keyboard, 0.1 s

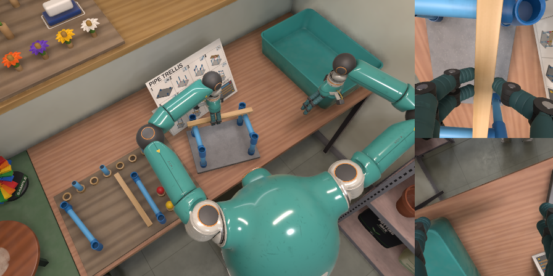R 431 995 691, 0 100 0, -96 0 -27, 126, tips 0 -75 146, 12 74 147, -12 74 147. L -3 1076 690, 1 100 -2, -27 2 96, 17, tips 0 17 144, 12 -16 146, -12 -17 146. Base. Camera 2093, -2 88 48, 100 3 0

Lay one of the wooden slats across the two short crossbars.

L> f4 x15
